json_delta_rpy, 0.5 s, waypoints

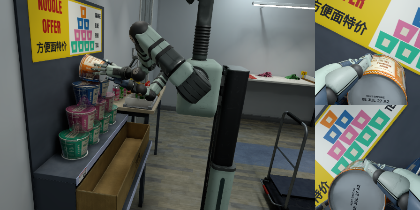R 509 -173 552, 45 82 35, 83 -53 16, 32, tips 55 76 72, 28 116 86, 5 124 91, -18 115 89. L 510 -142 585, 59 -79 -16, -81 -57 -13, 30, tips 55 -76 72, 27 -113 89, 5 -123 92, -18 -116 88. Base. Camera 103 1017 773, 11 -95 -29, -99 -14 7

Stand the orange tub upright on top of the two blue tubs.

{"right": {"position": {"x": 0.7, "y": -5.6, "z": -0.9}, "rotation": {"roll": 0.0, "pitch": 0.2, "yaw": 0.2}, "grip": 0.45, "thumb": {"thumb_x": 2.4, "thumb_y": -1.5, "thumb_z": 0.3}, "index": {"index_x": 0.7, "index_y": 2.5, "index_z": -2.5}, "middle": {"middle_x": -0.4, "middle_y": 2.2, "middle_z": -2.4}, "ring": {"ring_x": -2.1, "ring_y": 7.8, "ring_z": -8.6}}, "left": {"position": {"x": -0.9, "y": 6.6, "z": 3.1}, "rotation": {"roll": -0.1, "pitch": 0.1, "yaw": -0.2}, "grip": 0.44, "thumb": {"thumb_x": 2.8, "thumb_y": 2.3, "thumb_z": 0.6}, "index": {"index_x": 0.7, "index_y": -5.8, "index_z": -5.8}, "middle": {"middle_x": 0.0, "middle_y": -2.8, "middle_z": -3.7}, "ring": {"ring_x": -1.0, "ring_y": -3.5, "ring_z": -3.3}}, "base": {"forward": 0.1, "left": 0.0, "turn_left": 0.0}}
